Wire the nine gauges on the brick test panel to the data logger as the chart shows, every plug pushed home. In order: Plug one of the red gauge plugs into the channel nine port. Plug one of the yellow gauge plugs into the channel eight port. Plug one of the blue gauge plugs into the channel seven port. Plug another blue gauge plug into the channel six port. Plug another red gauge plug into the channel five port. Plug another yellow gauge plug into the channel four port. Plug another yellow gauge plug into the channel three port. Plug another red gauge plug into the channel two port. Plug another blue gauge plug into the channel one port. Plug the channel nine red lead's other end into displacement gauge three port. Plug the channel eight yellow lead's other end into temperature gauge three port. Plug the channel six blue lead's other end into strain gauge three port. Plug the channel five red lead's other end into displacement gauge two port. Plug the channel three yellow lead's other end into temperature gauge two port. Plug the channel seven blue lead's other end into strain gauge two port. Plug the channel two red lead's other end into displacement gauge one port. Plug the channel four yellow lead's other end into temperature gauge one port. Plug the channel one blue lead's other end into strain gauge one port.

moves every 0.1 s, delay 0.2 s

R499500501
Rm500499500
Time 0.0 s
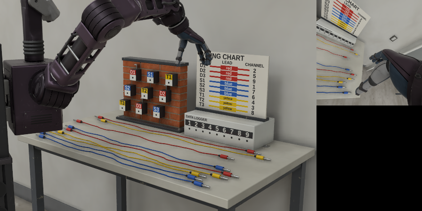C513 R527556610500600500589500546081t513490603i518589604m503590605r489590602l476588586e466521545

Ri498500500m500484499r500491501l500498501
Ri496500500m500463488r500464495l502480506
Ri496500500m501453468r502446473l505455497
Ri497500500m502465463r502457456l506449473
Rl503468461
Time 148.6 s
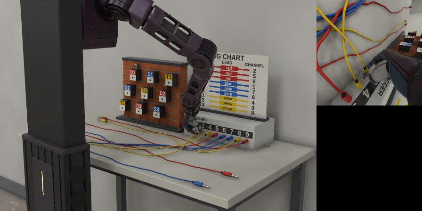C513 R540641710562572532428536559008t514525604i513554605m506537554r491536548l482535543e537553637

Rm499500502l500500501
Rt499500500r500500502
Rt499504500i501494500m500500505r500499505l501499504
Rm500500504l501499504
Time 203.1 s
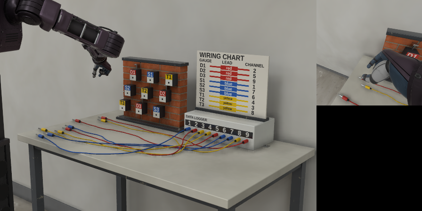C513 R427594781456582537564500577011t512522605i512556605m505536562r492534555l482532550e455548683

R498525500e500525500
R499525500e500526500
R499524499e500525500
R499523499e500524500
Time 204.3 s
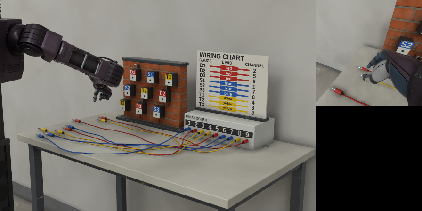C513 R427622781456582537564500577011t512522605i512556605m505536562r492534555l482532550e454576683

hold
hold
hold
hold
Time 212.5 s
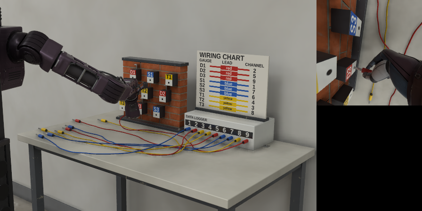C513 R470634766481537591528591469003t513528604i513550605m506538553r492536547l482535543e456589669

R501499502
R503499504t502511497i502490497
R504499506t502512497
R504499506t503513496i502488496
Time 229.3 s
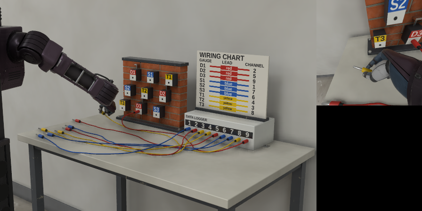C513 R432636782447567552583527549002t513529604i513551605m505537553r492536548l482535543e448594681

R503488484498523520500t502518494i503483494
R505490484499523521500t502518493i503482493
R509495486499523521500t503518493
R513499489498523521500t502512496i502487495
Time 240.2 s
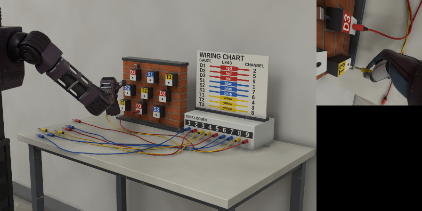C513 R446634779478535591532591473002t513529604i513550605m506538552r492536547l481535543e441602679

Rt501506498i501493498
R499499500500500500500t501507498
hold
R500499501500501500500
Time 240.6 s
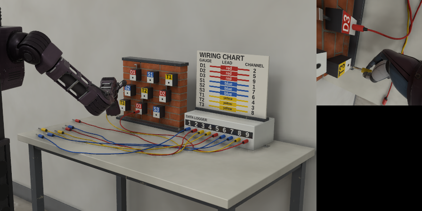C513 R446634779478535591533590473003t513529604i513550605m506538552r492536547l481535543e441602679

R501498502499502501500
R502498504
R502498505498502501500
R502498505499502501500
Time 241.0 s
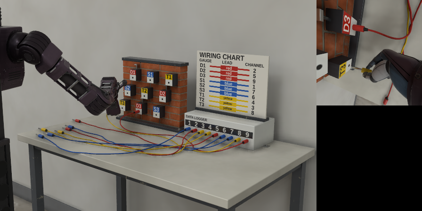C513 R447634779479536591531591472003t513529604i513550605m506538552r492536547l481535543e441602680

R501498504
R502499503
R502499503
hold
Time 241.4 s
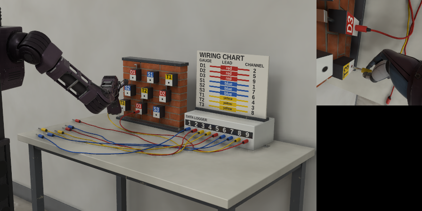C513 R448633781480537591530591470003t513529604i513550605m506538552r492536547l481535543e440601682

R501499502
R501500502
R502500503
R501499503
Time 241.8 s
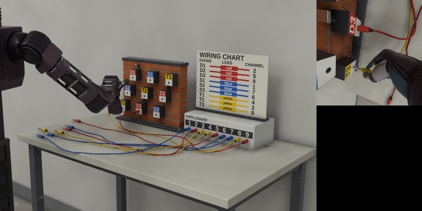C513 R449633782480537591530591470003t513529604i513550605m506538552r492536547l481535543e440601683

hold
R499499500
hold
hold
R501499502t502509498i502490497
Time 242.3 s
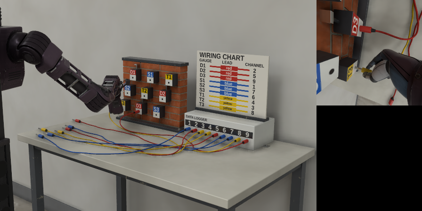C513 R449633783480537591530591470003t513529604i513550605m506538552r492536547l481535543e440600685

R503499504t502510497i502489496
R504499506t502511497i502488496
R504499506t502513496i502486495
R504499507t503515495i503484494
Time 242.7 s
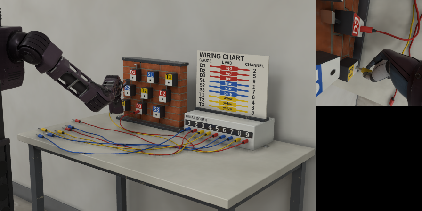C513 R450633784480537591530591470003t513529604i513550605m506538552r492536547l481535543e440600685

R505499507t504518493i504482492
R503499505t504520492i504479491
R502498503500500499500t505522491i500476488
hold
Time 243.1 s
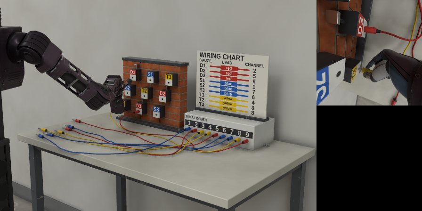C513 R451633786480537591529591470001t512530604i518550605m506538552r492536547l481535543e439599687

Rt501516492i502482491m500499501
Rt502518492i503481491
R496500501t501515493i502484492r500500501l500499501
R499500499t499504498i500494497m500499504r500498502l501499503
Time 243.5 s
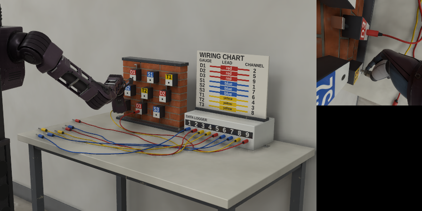C513 R453633786481537591530590470000t513534603i514546604m506538552r492536547l481535543e440598688

R500499498t498492501i498505500m499501506r500499504l501498505
R500499499t498487502i496511501m499501506r500499506l501498506
Rt498485502i497513502m500500505r500499505l500499504
Rt500491501i498508501r500499504
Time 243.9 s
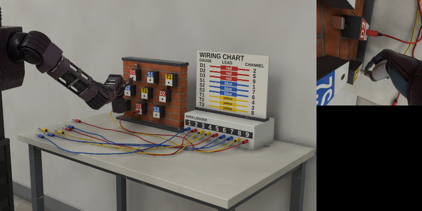C513 R453633786481537591530590470000t514534603i515546604m506537557r492534550l482534545e440598687

R497501498t500497500i499502500m500499502r500500502l500500501
R493502495501499499500
R489503493502499498500t500501500
R488502493503498498500e502506488
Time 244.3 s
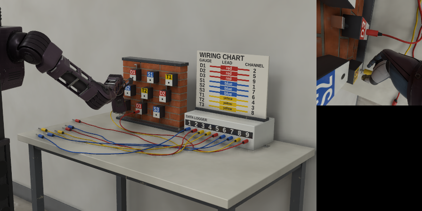C513 R453633786480537591530590470014t512521604i513558605m505537562r492534555l482533550e440599687

R489502494e502504490
R494501497501499499500
hold
hold
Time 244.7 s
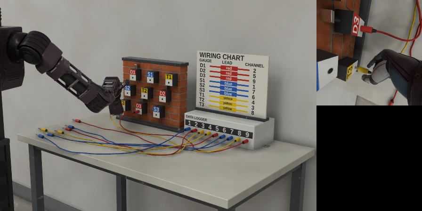C513 R449634783479535591533591473013t513521604i513557605m505537562r492534556l482533550e440601683

hold
R497500497i500499500
R495500495t501506499i501495499
R495501493t500502500i500498500
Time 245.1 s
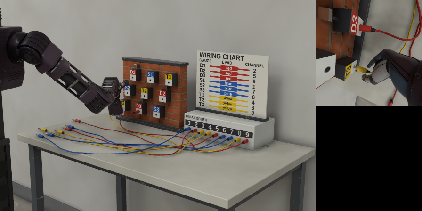C513 R449634783479535591533590473013t513521604i513557605m505537562r492534556l482533550e440601683

R495500494t501507499i501494499r500500499
Rt500498500i500501500r500499500
Rt500506498i500494498r500500499l500500499
Rt499497501i499502501r500500501l501500500
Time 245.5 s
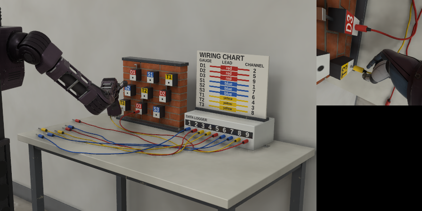C513 R447634781479535591533590473006t513526604i513553605m505537562r492534555l482533550e441602681

Rt500502501i500499501
Rt500501501i500499501l500500501
Rt500504500i500496500
Rt500505500i500495500
Ri501495500
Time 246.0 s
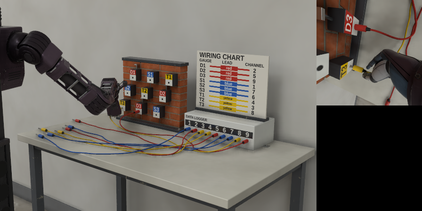C513 R447634781479535591533590473004t513527604i513552605m505537562r492534556l482533550e441602680

Rt500499500i501495500
Ri501495500
Ri500495500
R499500500i501494499
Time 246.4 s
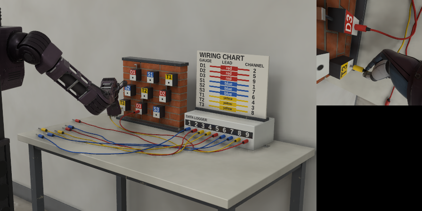C513 R447634781479535591533590473000t513529605i514546606m505537562r492534556l482533550e441602680

Rt500509498i501492497r500500499l500500499
Rt501516495i502487494m500500497r500500497l501500498
Rt502520493i503483492
Rt502519493l501500498
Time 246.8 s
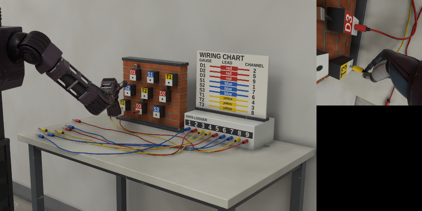C513 R447635781479535591533590473000t513528605i514543605m505537562r492534555l482533550e441602680

Rm500500497r500500498l501500498
Rt502519493r500500498
Ri503482491m500500497r500500498l500500498
R500499501t502520492m500500497r500500498l500500498
R502498504i503481491r500500498
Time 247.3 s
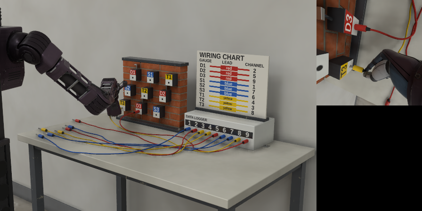C513 R447635781479535591533590473000t512530604i514543605m505537557r492534552l483533547e440602680

R504498507m500500498r500500498l500500498
R506498509
R507499510501500500500
R508499511i504479490m500501499r500501499l500501499
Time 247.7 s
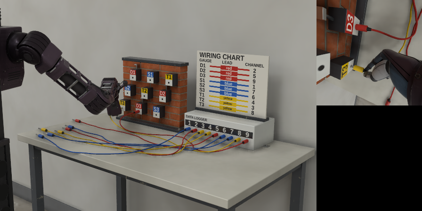C513 R447634781479535591533590473000t511531604i514544606m505537554r492533550l482533545e440602682

R509499512
R510499513
R508500512r499501499l500501499
hold
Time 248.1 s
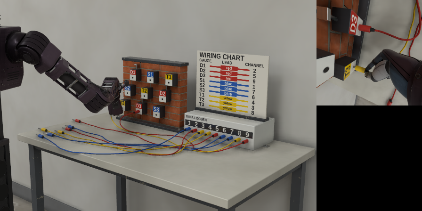C513 R449634783479535591533591473000t508531604i514545606m505538553r492534549l482534544e440601684

hold
hold
R501499502i504480491r500501499l500501500
R497500498t506512496i503487494m500499502r500500501l500500501
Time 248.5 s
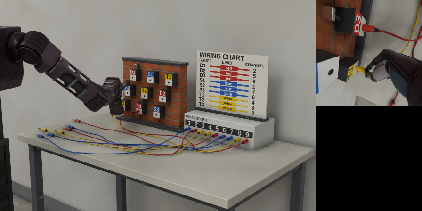C513 R450635784478535591533591473000t508531604i514544606m505538553r491535548l482535543e440600686

R497500498t504500499i500501498m500500505r500499505l501499504
Rt503493501i497511500m500498507l501498506
Rt501492501i494513500m500499507
Rt501492501i496512500m500500505r500500502l500499503
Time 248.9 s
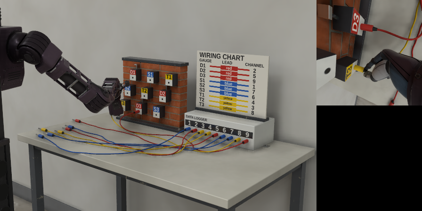C513 R449635784479535591533591473000t512530604i518544605m505537555r491535549l482534544e440601684

Rt500496500i499505500m500500502r500500502
Rt500499500i500501500m500500501l500500501
Rr500500502l500500501
R499499497
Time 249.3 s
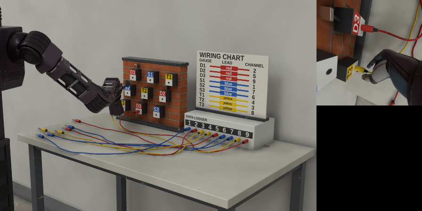C513 R449635784479534592533591474012t513522605i512557605m505536562r491534554l482533549e440601684

R500497494
R501495489
R502494486
R500493482
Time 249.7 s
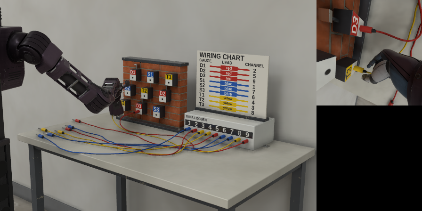C513 R450634783479534592533591474011t513522605i513556605m505536563r491534555l482533550e440601683

R496492477e511500477
R491490473500495496500
R485489473500488489500
R480490475501481482500
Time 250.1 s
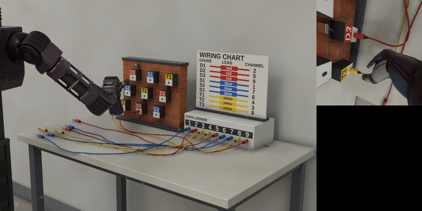C513 R450632775479534592533591474011t513522605i513556605m505536563r491534555l482533550e443602676

R476491478501478480500
R474492481501477479500
R472493483501477480500
R470494485501477480500
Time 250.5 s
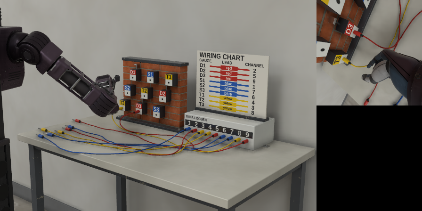C513 R442628765466539585558580486011t513522605i513556605m505536563r491534555l482533550e448601666

R469495486501477480500
R468497487501478479500e506494493
R468498488501478479500
R468499489501478480500
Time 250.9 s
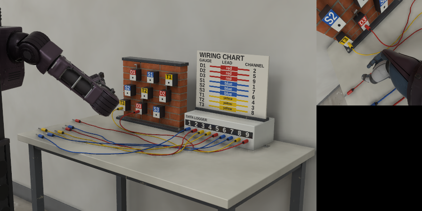C513 R431626759454549574578562508011t513522605i513556605m505536563r491534555l482533550e450599661

R467501490500477480500
R466504491501477480500
R466507493501477479500
R469512494501478480500
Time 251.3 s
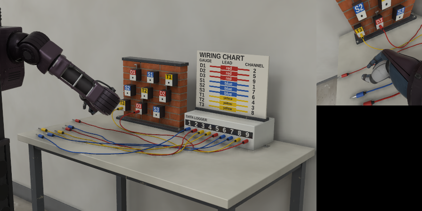C513 R419627754449562560586538534011t513522605i513556605m505536563r491534555l482533550e452598660

R473517495501478480500
R479520496501478480500
R488518498501478479500e502496504
R494512500500482483500
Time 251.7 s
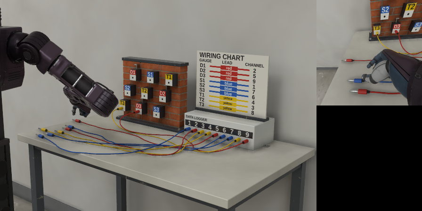C513 R407632751452574547579514559011t513522605i513556605m505536563r491534555l482533550e450600661

R498506500500490491500
R499502500
hold
hold
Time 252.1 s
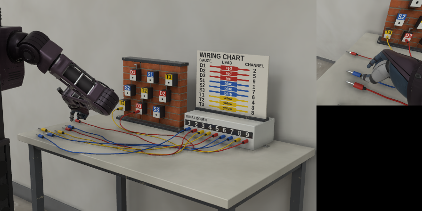C513 R406637750458582539568500574011t513522605i513556605m505536563r491534555l482533550e450598663

R491508509500499500500
R483517517500498500500
R482522518500498500500
R487521513500498500500
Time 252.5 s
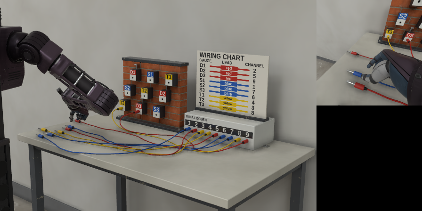C513 R404639752457582538567500574011t513522605i513556605m505536563r491534555l482533550e450599663

R493517506
R497513502
R498507500
R499503500
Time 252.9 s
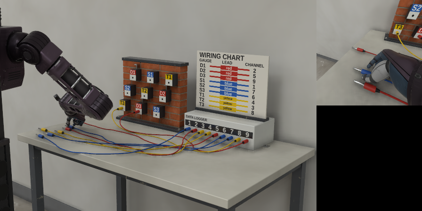C513 R400646756456582537565500576011t513522605i513556605m505536563r491534555l482533550e444604668

hold
Rt499506500i500495500
hold
Rt500506500i501495500
Rt500506499i501495500
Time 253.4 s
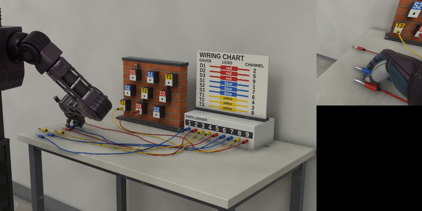C513 R399647756456582538565500576010t513523605i513555605m505536563r491534555l482533550e443605667

Ri500495500
Rt499506498i500495498m500500499
Rt500510497i501491497m500500498r500500498l501500498
Rt500512496i502489496m500500497
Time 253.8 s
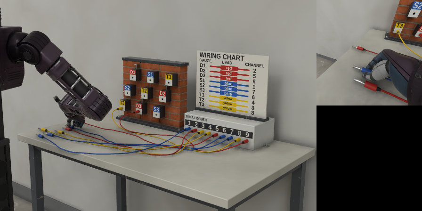C513 R399647756456582538565500576003t514528605i513551606m505536563r491534555l482533550e443605667

Rt500507498i501494498r500500498
Rt500506498m500500497r500500498l501500498
Rr500500498
Rm500500497r500500498l500500498
Rr500500498
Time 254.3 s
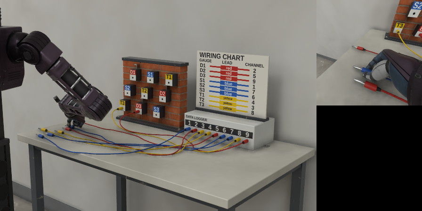C513 R399648756457582538565500576002t514529605i513551605m505536559r491534552l483533547e443605667

hold
R500497500t500508498i501492498m500501498r500501498l500501499
R500491500t500509497i501492497l500501499
R505484498500504504500m500500498r500501498l500501498e508492499
R512478495499511510500m500500498
R524474491499518516500
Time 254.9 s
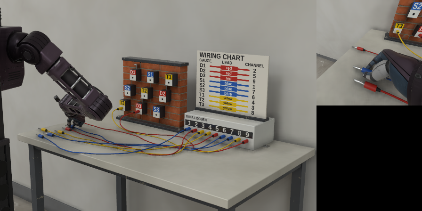C513 R400646756457582538565500576003t513529604i513551605m505537555r492534550l482533545e443605667

R535474487499520518500
R545477483499520518500i502490497r500501499l500501499
R552481482499520518500i501491497e524473469
R555485482498520519500i502490497e523470469
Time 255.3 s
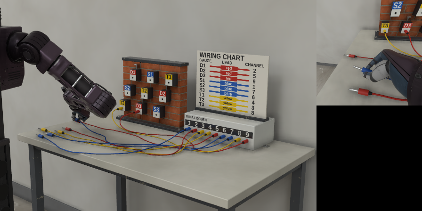C513 R408637754451574545578514562002t513529604i513551605m505537554r492535548l482534544e448600663

R556490482498521519500t501508498i501491498e520469471
R557492483498521518500t501509497i502491497e517470472
R557495483499520518500m500501499e514470476
R557497485499520518500t501508498i501492497e512471480
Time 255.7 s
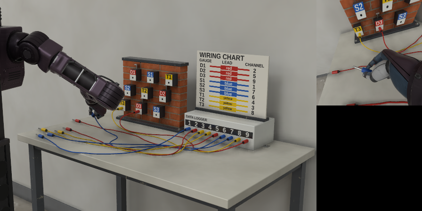C513 R429631748447563557585536539002t513529604i513551605m505537553r492536547l482535543e457590651

R557499486499520518500t501510497i501490496
R558500488498521518500t501512496i501488495
R559502490498521518500t502515495i502486495
R557504493498521518500t502517494i503485494
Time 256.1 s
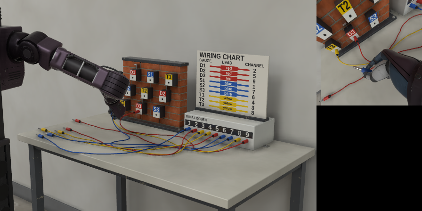C513 R451629743451552570581557515003t513529604i513550605m505538553r492536547l482535543e462579643

R553506496499521518500t502518493i503483493
R545507501499520518500t502519493i503482493r500501499
R537508505498520518500
R527507509498520518500
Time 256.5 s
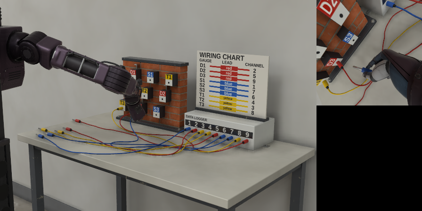C513 R474630740460542581565575493002t513529604i514550605m505538553r492536547l482535543e464575643

R517507509498521518500
R509505507499517514500
R503502504499510508500
Rt502515495i503484494
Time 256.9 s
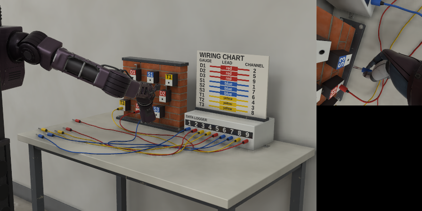C513 R486633744473536589541588476002t513530604i513550605m505538552r492537547l482535543e462580649

Rt502509497i502490496
Rt502507498i501492497
hold
R500499501500501500500
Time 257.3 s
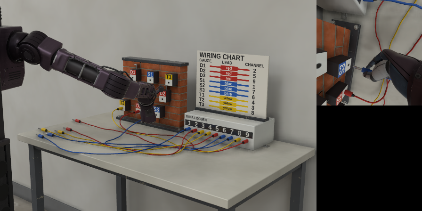C513 R488634745478535591532591472002t513529604i514550605m505538552r492537547l482535543e462581651

R502499503499501501500
R503498505499502501500
R503498506499502501500
R502498505
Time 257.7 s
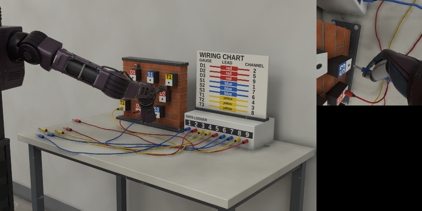C513 R488634745479536591532591472003t514529605i513551605m505538552r492537547l482535543e462581652

R501499504
R501499503
R501499503
R502499503
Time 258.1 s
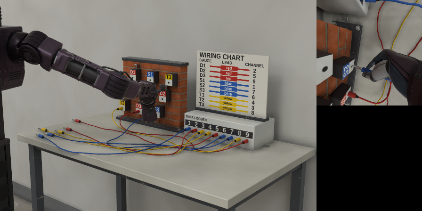C513 R489633747480536591530591470003t514529605i513550605m505538552r492537547l482535543e461582655

R501499503
R501499503
R502499503
hold
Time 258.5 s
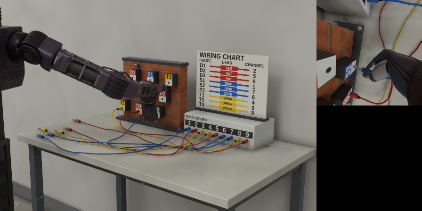C513 R490633748480536591530591470003t514529605i513550605m505538552r492537547l482535543e461582656

hold
hold
R501500502499500500500
R503500504t500511496i502489496
